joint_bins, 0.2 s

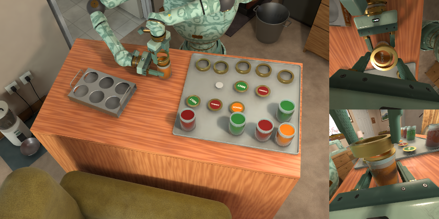R joints 99 56 -114 103 -1 47 -134, 494 -103 51, 5 99 -14, 100 -4 1, 68. L joints 133 -12 -112 66 159 -95 162, 487 -110 131, -1 0 -100, -91 42 1, 74. Torso joints 236. Base. Camera 1493 250 1297, -51 -20 -84, -23 97 -9

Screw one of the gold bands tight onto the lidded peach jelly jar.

128 128 128 128 128 128 128 131 125 129 126 130 123 132 126 149 128 128 128 128
